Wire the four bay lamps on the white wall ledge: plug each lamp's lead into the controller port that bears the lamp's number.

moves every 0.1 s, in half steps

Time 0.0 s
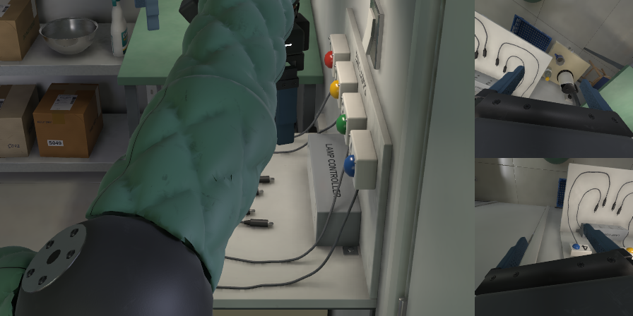C531 R508614459500600500471500596110e479581338 L456634595500600500471500596110e334568626

R498498497500500500460 L498496497
R496506505502500499460
R494520519500502497460
R493538538501504494460
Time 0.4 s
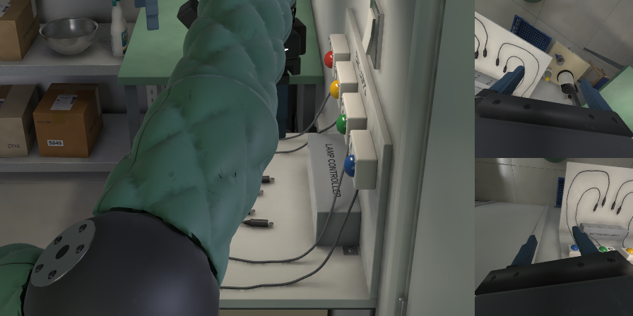C531 R507618462501600500472500596060e480581339 L456634595500600500471500596110e334568626

R489552553501504492460e525498544 L499498498
R486562562503504490500e527496550
R485566568503506488500e530496558
R486568569502508486500e530496562
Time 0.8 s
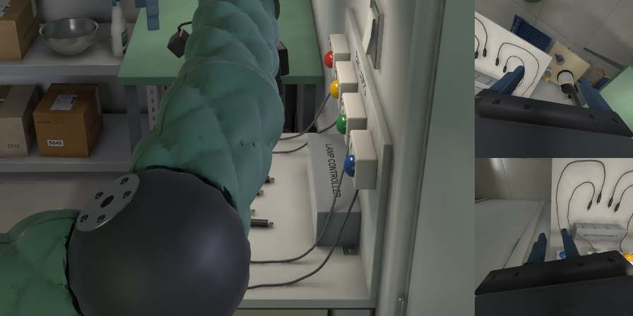C531 R505632477509600501476502597030e484580349 L456634595500600500471500596110e334568626

R487566567504508485500e528494569
R486566565504508485500e526494570
R487566567505510484500e527496577
R485568568505510484500e526498583
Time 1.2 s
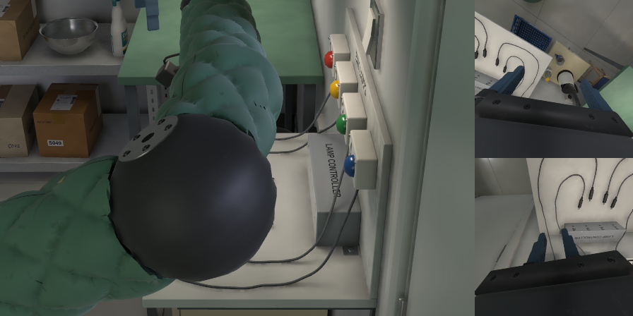C531 R502647492521598502483502599030e489578363 L456634595500600500471500596110e334568626

R485568568504510482500e526498590
R486566565503508483500e524500591
R486568565504508485500e522502595
R487568567505508486500e521506601
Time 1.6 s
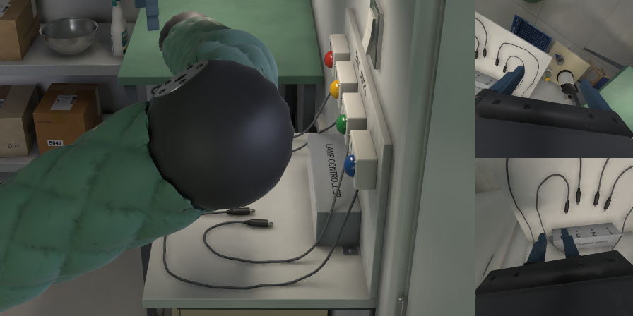C531 R499663507533594502490501599030e493576382 L456634595500600500471500596110e334568626

R487568564505508486500
R488566558503506488500
R487564554502504489500
R490554544501504492500
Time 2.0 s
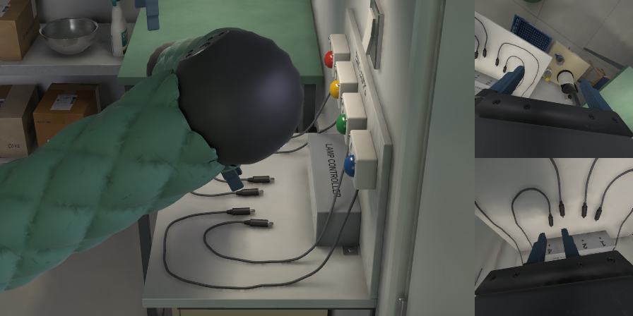C531 R497678520541591502494501600030e497578403 L456634595500600500471500596110e334568626

R491540531e509518560
R495522516
R498506504502500499500
hold
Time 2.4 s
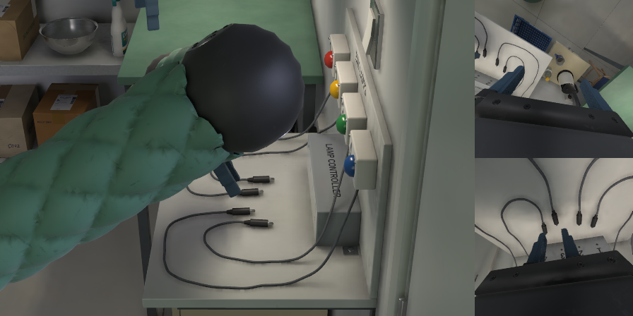C531 R497682524542591502495500600030e497580410 L456634595500600500471500596110e334568626

hold
hold
hold
hold
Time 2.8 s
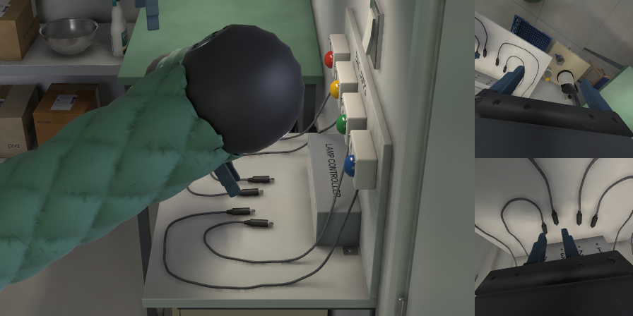C531 R497682524542591502495500600030e498580410 L456634595500600500471500596110e334568626

R496496495
R496494495
hold
hold
hold
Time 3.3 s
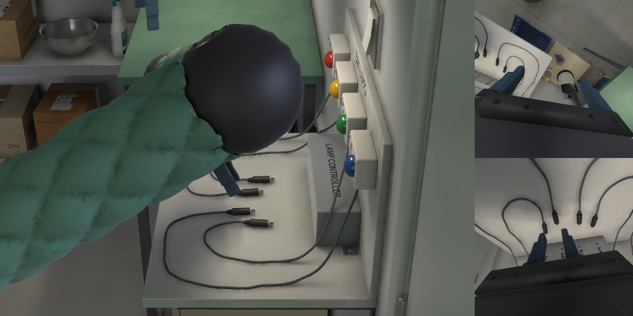C531 R496682524542591502495500600030e497580410 L456634595500600500471500596110e334568626

R504512505500500500493
R509524513
R509532513
R505534506
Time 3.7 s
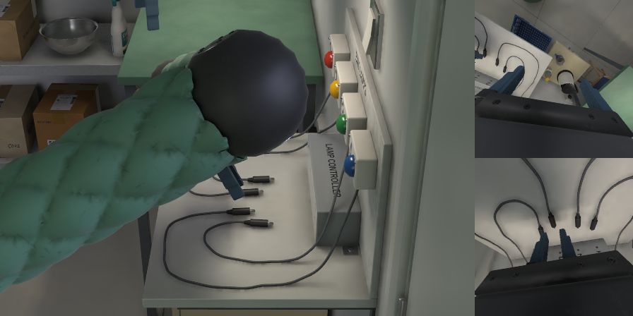C531 R498687526542591502495500600023e499583413 L456634595500600500471500596110e334568626

R500532500
R499530496
R499526496
R499520496
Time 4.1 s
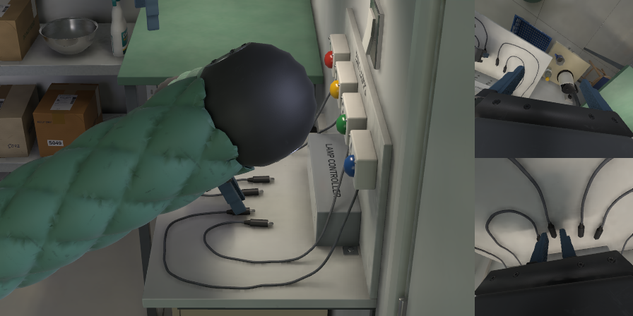C531 R499694526542591502495500600023e501587415 L456634595500600500471500596110e334568626

R498512497502500499500
R498508497
R499502496
hold
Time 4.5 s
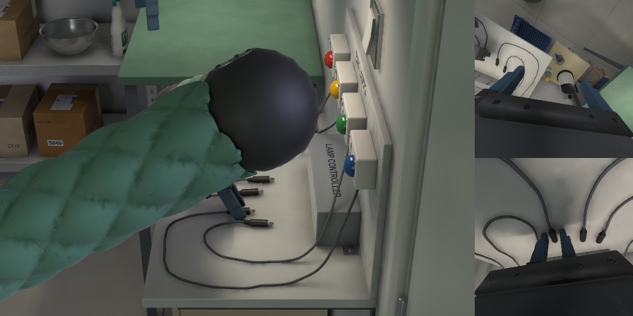C531 R499696526542590502495500600023e502588415 L456634595500600500471500596110e334568626

R498498497500500500477
hold
hold
hold
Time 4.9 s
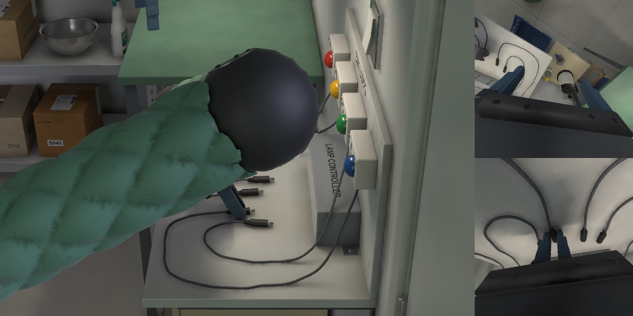C531 R499696526543590502495500600012e502588416 L456634595500600500471500596110e334568626

hold
hold
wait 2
R502480496e497494502
R506462491
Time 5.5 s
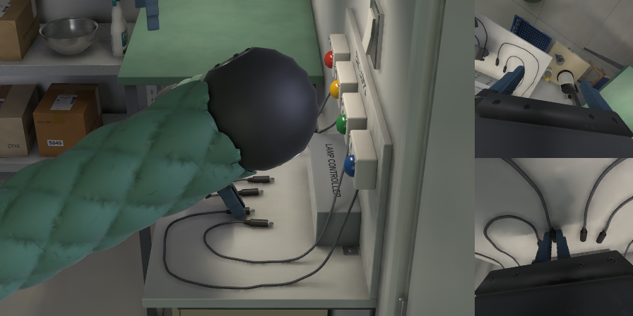C531 R499695526542591502495500600011e501587415 L456634595500600500471500596110e334568626

R518450477500502500500
R532456462500506500500
R549474449500508500500
R560498444500508500500e506512451
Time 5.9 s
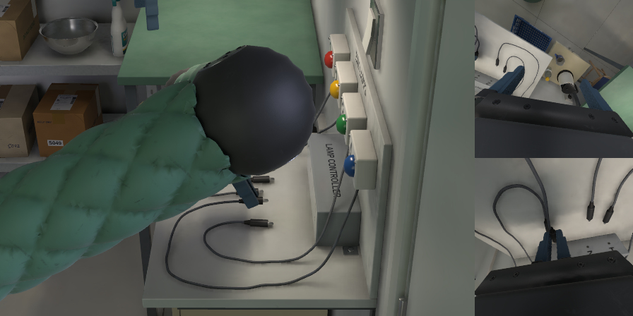C531 R506687519542591501499500600011e500584405 L456634595500600500471500596110e334568626

R565512453499506498500
R558512470499504498500
R545508484
R531502492
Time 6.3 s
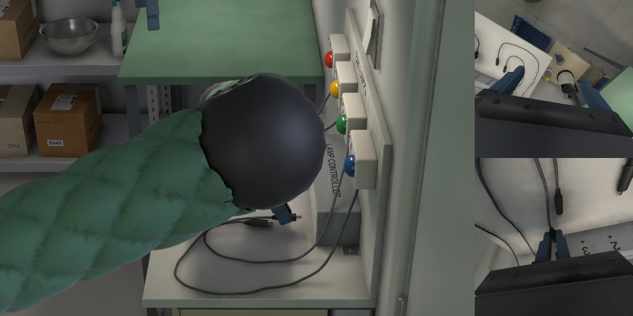C531 R518690512542591499502500600011e501587398 L456634595500600500471500596110e333568626

R515498497
hold
R498498497
hold
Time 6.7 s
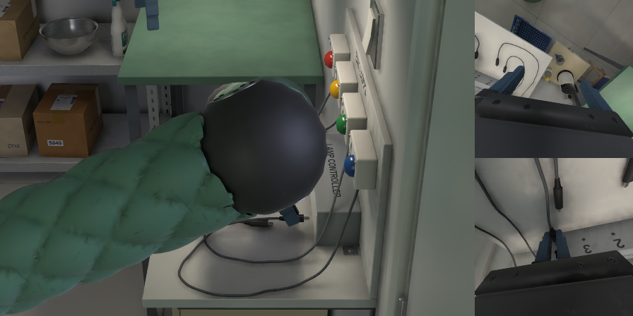C531 R520690512543590499502500600011e502588397 L456634595500600500471500596110e333568626

hold
hold
R508496497
R515494497
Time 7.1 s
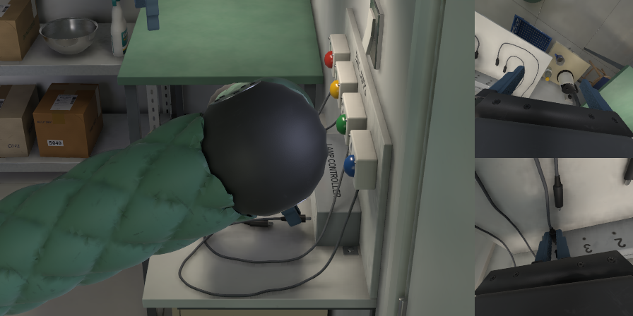C531 R522690512543590499502500600011e502588397 L456634595500600500471500596110e334568626

R518496497
R518498497
R518498497
R522500496502500499500
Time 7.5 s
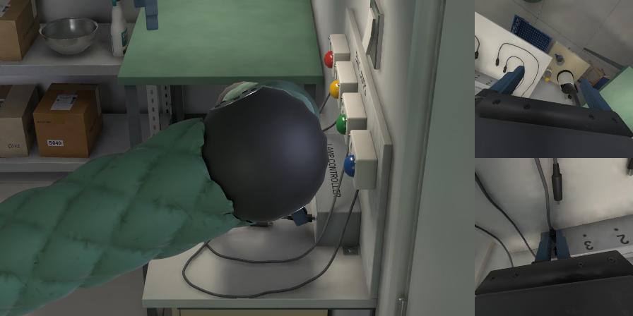C531 R524690512541591499502500600011e502589396 L456634595500600500471500596110e334568626

R520500497
hold
R503498498
R493496498
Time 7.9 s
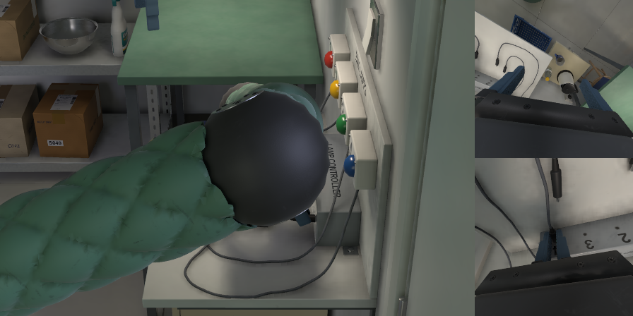C531 R525690511542591499502500600011e503590395 L456634595500600500471500596110e334568626

R492496499
Re501498514
hold
R493496498
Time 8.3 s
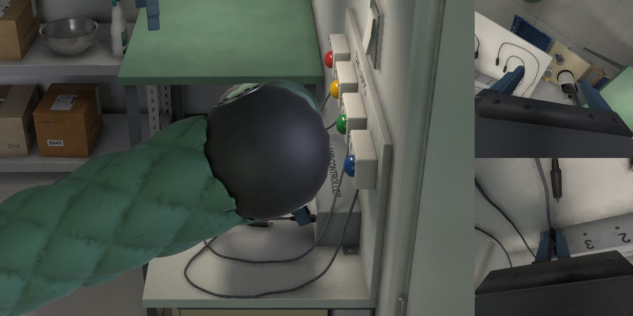C531 R525690511543590499502500600011e502588396 L456634595500600500471500596110e334568626

R498496497
hold
hold
R496496498
R498498497
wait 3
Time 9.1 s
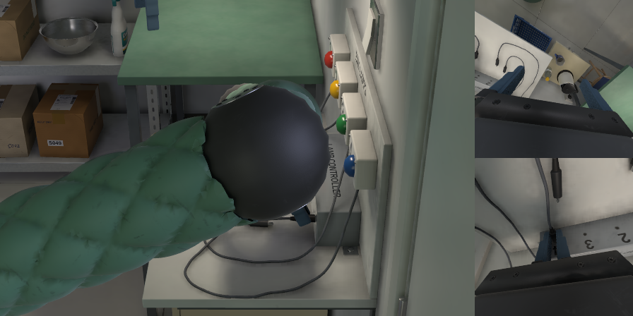C531 R525690511543590499502500600011e502588396 L456634595500600500471500596110e333568626

R498498497500500500512
hold
hold
R499496498
hold
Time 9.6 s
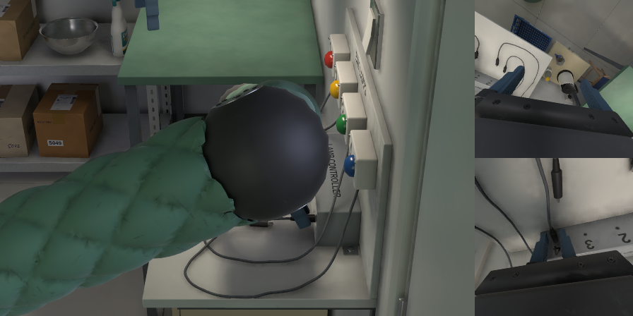C531 R525690511543590499502500600023e502588396 L456634595500600500471500596110e334568626

R493488500
R481472501
R465462510500502500500
R451462521500506500500
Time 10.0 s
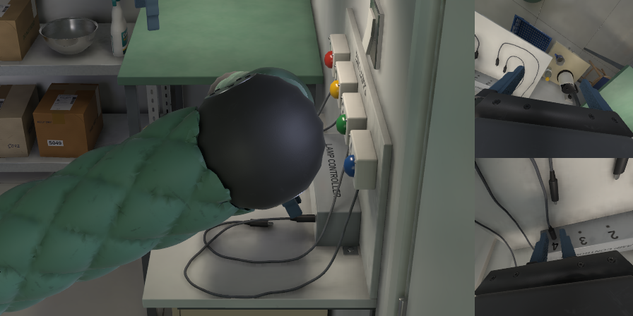C531 R520685513543590499503500600023e501586397 L456634595500600500471500596110e333568626

R441474531500510500500
R440494534501512502500e495492561
R450508529501508502500
R463512520500506500500
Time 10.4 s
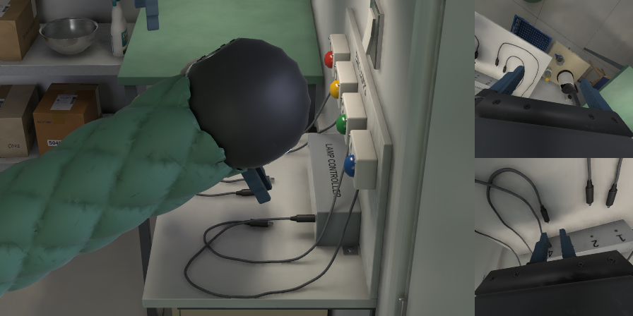C531 R508684521542591496510500600023e499582407 L456634595500600500471500596110e334568626

R479508508
hold
hold
hold
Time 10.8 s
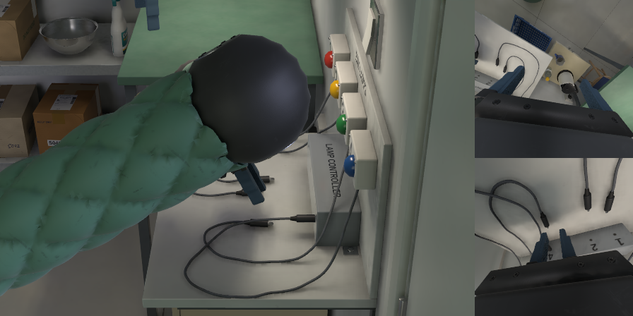C531 R507685521542591496511500599023e499582410 L456634595500600500471500596110e334568626

R497500500
R496512501
R496526501
R497532500
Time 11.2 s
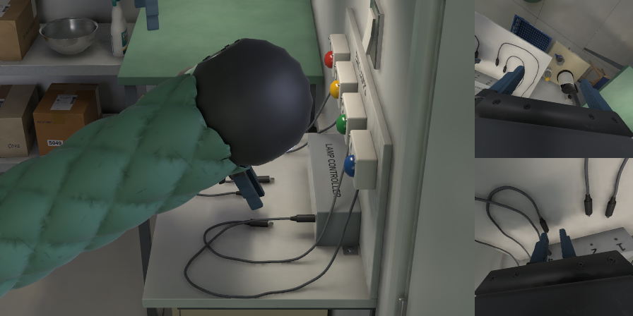C531 R506689522542591496511500599023e500584411 L456634595500600500471500596110e334568626

R498530494
R497516482
R496506474
R496506478
